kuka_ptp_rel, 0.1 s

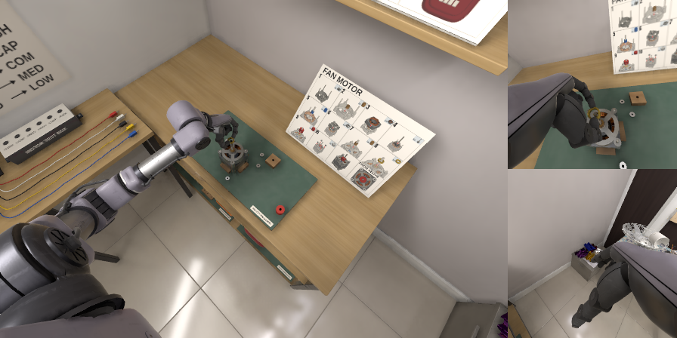R joints -3 7 135 -21 -100 67, 403 -362 246, 31 13 -94, 38 -92 0, 96, tips 15 -12 123, 26 105 124, 5 106 125, -16 106 122, -40 102 103. L joints -3 38 109 34 -66 41, 485 415 151, 5 -33 -94, -93 -36 8, 10, tips 16 -27 109, 22 -60 111, 5 -44 67, -12 -41 60, -27 -39 55. Torso joints 480. Base. Head 43 63. Camera 206 43 833, 33 31 -89, 68 -73 0

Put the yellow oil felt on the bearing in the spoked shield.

R: PTP_REL {A1 0.00, A2 -0.12, A3 0.00, A4 -0.09, A5 0.02, A6 -0.08}
L: PTP_REL {A1 -0.19, A2 -0.86, A3 -1.29, A4 -0.43, A5 1.13, A6 -1.01}
L: GRIP(0.0)
